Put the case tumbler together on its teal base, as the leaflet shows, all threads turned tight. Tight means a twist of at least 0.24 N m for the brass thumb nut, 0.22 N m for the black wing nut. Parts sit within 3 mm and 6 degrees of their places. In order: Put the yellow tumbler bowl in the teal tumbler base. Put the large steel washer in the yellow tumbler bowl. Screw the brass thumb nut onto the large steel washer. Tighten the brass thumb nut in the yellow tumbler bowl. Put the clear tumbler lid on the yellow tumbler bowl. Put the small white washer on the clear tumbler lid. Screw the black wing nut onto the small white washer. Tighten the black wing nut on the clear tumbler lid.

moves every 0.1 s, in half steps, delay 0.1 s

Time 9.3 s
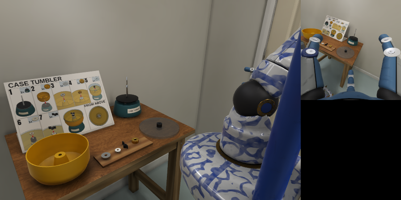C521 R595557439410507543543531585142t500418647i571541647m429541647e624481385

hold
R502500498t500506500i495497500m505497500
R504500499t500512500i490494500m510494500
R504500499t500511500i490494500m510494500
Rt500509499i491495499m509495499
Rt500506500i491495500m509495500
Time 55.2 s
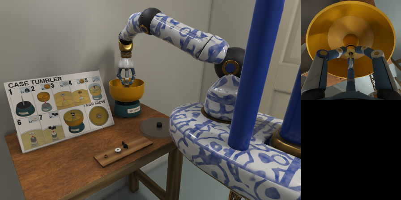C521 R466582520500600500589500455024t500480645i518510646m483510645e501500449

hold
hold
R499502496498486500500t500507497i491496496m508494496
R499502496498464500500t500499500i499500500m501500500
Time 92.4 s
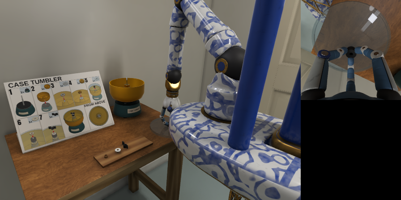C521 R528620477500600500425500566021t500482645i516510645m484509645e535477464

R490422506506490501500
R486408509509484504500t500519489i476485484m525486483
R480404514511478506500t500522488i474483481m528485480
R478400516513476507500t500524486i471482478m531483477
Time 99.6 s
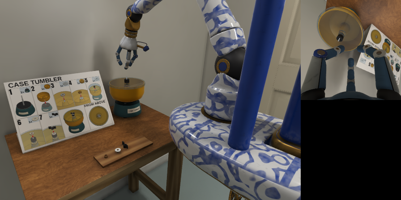C521 R468551499477595521430499429037t500473647i523513647m477513647e540458441

R507552405507460495500
R506560409504462493500
R505564411502462492500
R507566413502460492500
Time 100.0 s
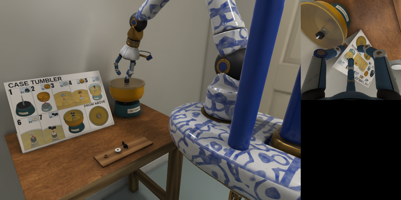C521 R469561479472594521454506411037t500473647i523513647m477513647e543454433

R507564413504462493500
R507564411503462495500
R505564411503462495500
R505566411503460495500
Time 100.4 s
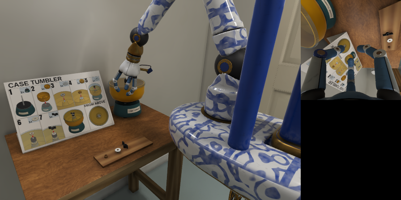C521 R471575460472595516482511402037t500473647i523513647m477513647e539454431

R507566411503462495500
R507564411503462497500
R507564411505462497500
R507562413505462497500
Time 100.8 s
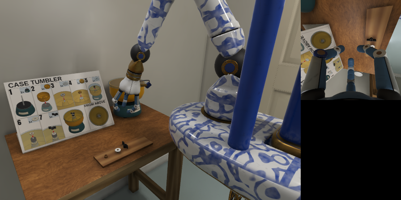C521 R473589441471595510511514402037t500473647i523513647m477513647e528458425

R506560415504462499500e434534430
R505556421504464499500e441536434
R506546438504472499500e453532443
R503530458502482498500e470524459
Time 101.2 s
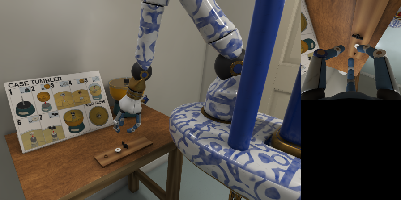C521 R475602423470595505538517409037t500473647i523513647m477513647e514464410

R503516478500490500500
R502508490
hold
hold
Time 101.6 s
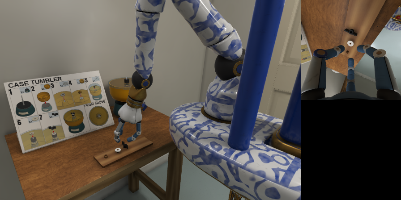C521 R476607417470595504546518413037t500473647i523513647m477513647e509468404

R500500502
hold
hold
hold
R494508501500500492500
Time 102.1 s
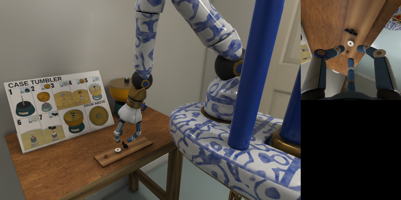C521 R475607417470595504546518413037t500473647i523513647m477513647e509468404

R487518501498500481500
R478532505496500471500
R474540508494500464500
R476546507495500468500
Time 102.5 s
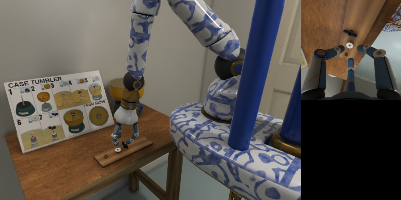C521 R473611417482598503548511413037t500473647i523513647m477513647e506471413

R483548504497500479500t500503500i497498500m503498500
R492540498498500489500t500505500i495497500m505497500
R498526500t500505500
R502512500t500505500i495497500m505497500
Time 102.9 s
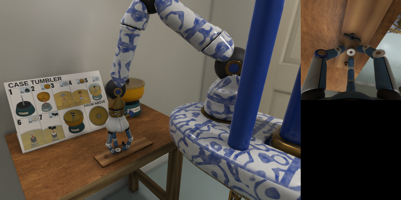C521 R470621418500600500549500413032t500476647i521512647m479512647e500483426

R500504500500500500500t500505500i495497500m505497500
Rt500505500i495497500
Rt500505500i495497500m505497500
Rt500503498i496498498m503498498
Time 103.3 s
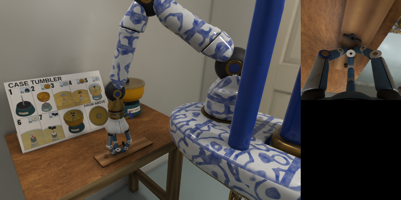C521 R470622418500600500549500413021t500482647i516509647m484509647e499484426

Rt500507496i490495495m510494495
Rt500512494i484491491m515491491
Rt500513494i483491491m517491491
Ri484491491m516491491
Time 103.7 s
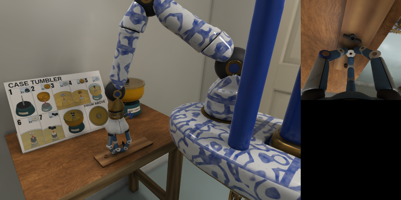C521 R470622418500600500549500413018t500483646i515508646m485508646e499484426

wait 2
R500486500
R501468504
R502444521503502505500
R502426539506504510500
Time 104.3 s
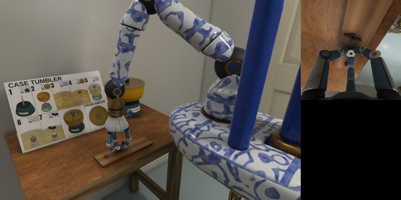C521 R470619418500600500549500413018t500483646i515508646m485509646e501482427

R500420557507504516500
R500420572508504518500
R501420578510506519500
R500422576510506519500
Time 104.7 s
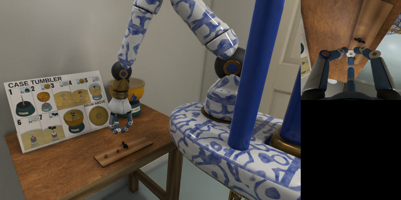C521 R469603430490599505546509411018t500483646i515508646m485509646e514468429

R499424578509506516500
R500428584507506514500
R501434588506506511500
R500438592504506509500
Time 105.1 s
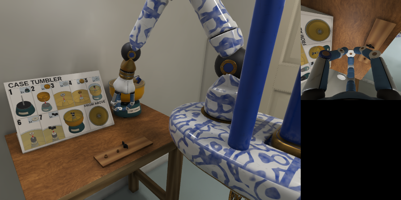C521 R469586447477597512539520410018t500483646i515508646m485509646e529459432

R499444598501506504500
R498450602498506500500
R497458604495506495500
R497464606494506490500e507524551
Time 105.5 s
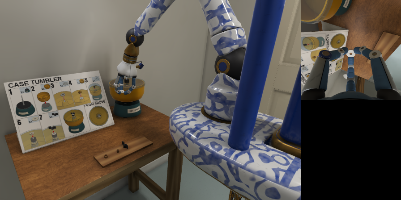C521 R468574468475596514535522409018t500483646i515508646m485509646e540458440

R497470608490506488500e492534554
R496476610489506485500e483546560
R498478612491506484500e476556562
R496478610492506482500
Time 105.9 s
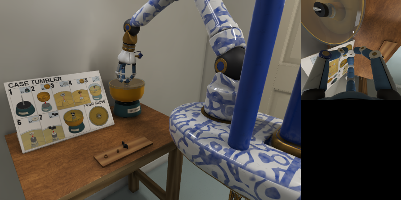C521 R467567491484598508533513406018t500483646i515508646m485509646e539465452

R497480606492506482500
R497482598493506484500
R499488571496506489500
R499492543497504493500
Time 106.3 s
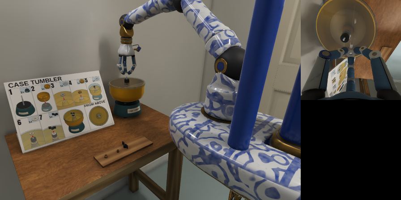C521 R466563513497600501530502405018t500483646i515508646m485508646e531481465

R498498520
R498502508
R500502502
hold
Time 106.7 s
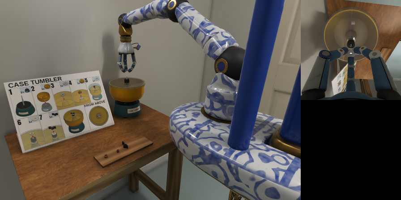C521 R466562519500600500528500404018t500483646i515508646m485508646e528488468

hold
hold
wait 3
R500516498
R500534498
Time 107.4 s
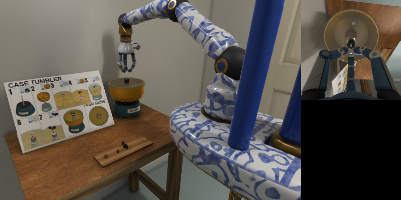C521 R466562519500600500529500404018t500483646i515508646m485508646e528488468

R502538500
R502530500
R500520500
R500512500
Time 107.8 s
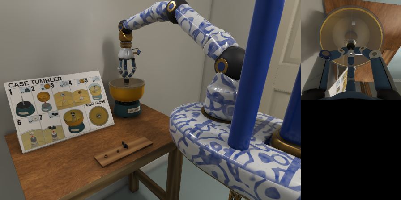C521 R466570519500600500528500404018t500483646i515508646m485508646e528489469

hold
R500502500
hold
R500500498
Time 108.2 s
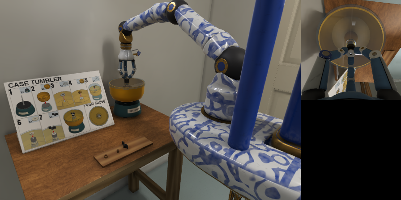C521 R466571519500600500528500404018t500483646i515508646m485508646e528490469

R502500498
R502500500
R500502500
R500504500t500509496i488493494m512493494
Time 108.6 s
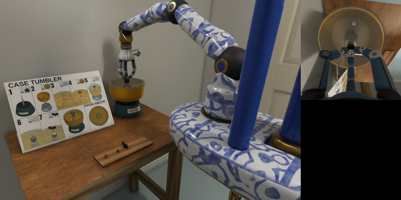C521 R466571519500600500528500404018t500483646i515508646m485508646e528490469

R500508500t500503499i496497498m504498498
R500512500t500499500i501500500m499500500
Rt500499500i501501500m499501500
Rt500498500i501501500m499501500
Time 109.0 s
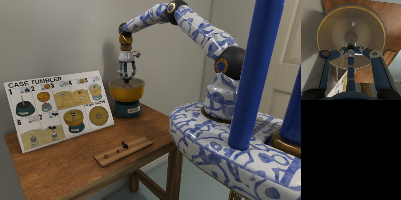C521 R466573519500600500528500404021t500482647i516509647m484509646e527490469

R500500500t500498500i501501500m498501500
Rt500496500i503502500m497502500
Rt500498500
Rt500498500
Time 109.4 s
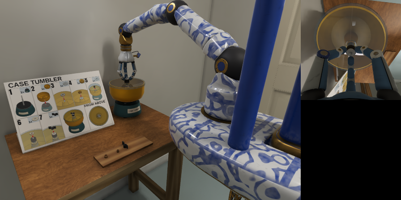C521 R466573519500600500528500404026t500478647i518510647m482511646e527491469

hold
Rm499500500
hold
Rm499500500
R500498500
R500486500
R500470498
R502446490503502503500
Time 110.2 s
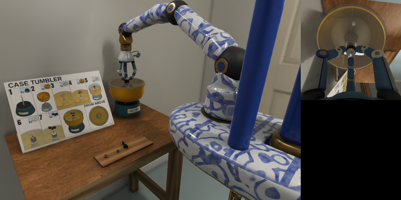C521 R466572519500600500528500404030t500477647i520511647m480511646e527490469

R502428480508506508500t500498500i502501500m498501500
R507434459515512516500
R509454439521520525500t500498500
R513472425522524529500i501501500
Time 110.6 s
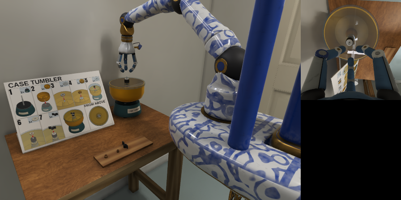C521 R466560515493600507523508403032t500476647i521512647m479512646e533477463

R514484417518526529500
R516508411509528525500
R515532405498530520500
R512548408491530514500
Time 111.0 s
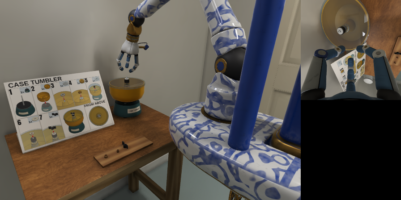C521 R469556498476594523500524403034t500475647i522512647m478512647e544459444

R511558412486528509500
R511562414484528507500
R512560417484528507500
R513560415484528507500
